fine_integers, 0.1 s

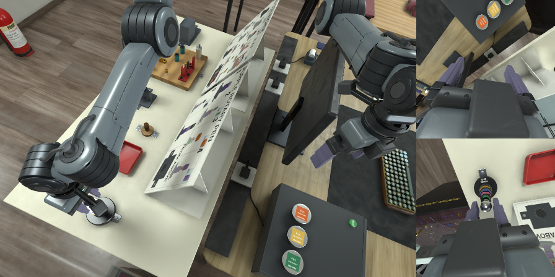R 480 -533 1003, 0 0 -100, -78 63 0, 34. L 574 32 1181, 0 0 -100, 0 -100 0, 94. Base. Camera 698 -355 1610, -46 23 -86, 28 95 11
48025,-53271,100277,13542,-28342,26,3400,57368,3167,118107,31415,0,4,9400,0,0,0

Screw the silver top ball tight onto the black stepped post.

47884,-53288,100277,19140,-24910,27,3400,57339,3173,118089,31416,1,0,9400,6,0,-1
